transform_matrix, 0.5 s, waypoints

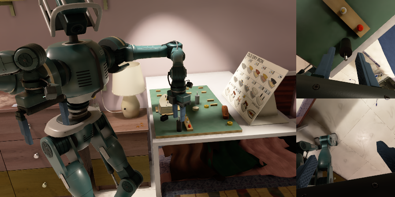R 307 -370 275, 0 0 -100, 0 -100 0, 110. L 423 196 87, 0 0 -100, 92 -39 0, 39. Base. Camera 901 -714 603, -53 76 -38, 83 56 -6
right matrix: 1.000 0.000 0.001 0.307 0.000 -1.000 -0.001 -0.370 0.001 0.001 -1.000 0.275; gripper: 0.110
left matrix: 0.395 0.919 0.001 0.423 0.919 -0.395 -0.005 0.196 -0.004 0.003 -1.000 0.087; gripper: 0.039
base: 0.000 0.000 0.000

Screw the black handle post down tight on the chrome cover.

right matrix: 1.000 0.001 0.001 0.307 0.001 -1.000 -0.001 -0.370 0.001 0.001 -1.000 0.275
left matrix: 0.397 0.918 0.003 0.423 0.918 -0.397 -0.005 0.196 -0.003 0.004 -1.000 0.054; gripper: 0.038
